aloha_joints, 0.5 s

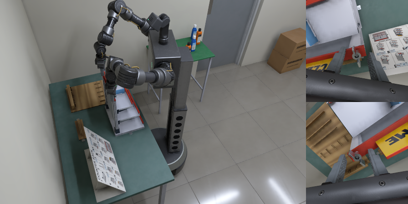R joints 135 -6 -132 100 -36 36 -157, 487 -12 1257, 1 0 -100, 11 99 1, 47. L joints 131 39 -119 132 -67 21 166, 413 259 1256, 2 -1 -100, 23 97 -1, 47. Torso joints 925. Base. Camera 320 1462 2428, -10 -69 -72, -99 12 3
[2.286, 0.674, -2.076, 2.300, -1.176, 0.367, 2.900, 0.43, 2.350, -0.102, -2.306, 1.748, -0.636, 0.626, -2.737, 0.43, 0.925, 0.000, 0.000, 0.000]

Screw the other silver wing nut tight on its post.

[2.288, 0.659, -2.075, 2.289, -1.183, 0.386, 2.901, 0.06, 2.352, -0.108, -2.306, 1.737, -0.640, 0.644, -2.739, 0.06, 0.925, 0.000, 0.000, 0.000]
